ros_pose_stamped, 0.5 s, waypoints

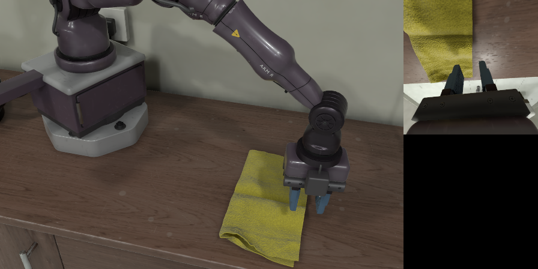R 531 32 876, 0 0 -100, 85 52 0, 34. Camera 700 -470 1392, -50 62 -61, 77 64 2
pose: {position: {x: 0.5314, y: 0.0324, z: 0.8758}, orientation: {x: 0.487, y: 0.873, z: 0.000, w: 0.000}}
gripper: {position: 0.0340}

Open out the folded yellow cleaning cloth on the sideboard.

pose: {position: {x: 0.5438, y: 0.0604, z: 0.8567}, orientation: {x: 0.363, y: 0.932, z: 0.002, w: 0.000}}
